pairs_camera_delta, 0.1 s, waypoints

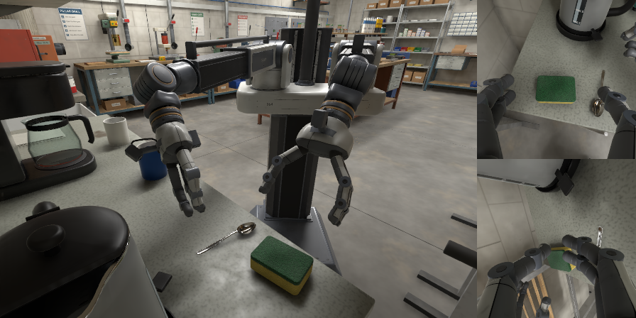R -74 76 425, 37 90 -24, -33 37 87, 14, tips 0 -16 145, 12 15 147, -12 15 146. L 100 67 415, -44 88 -17, -78 -28 57, 110, tips 0 64 145, 12 -63 147, -12 -63 147. Camera 377, 0 -90 -44

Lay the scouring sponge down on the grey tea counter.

done
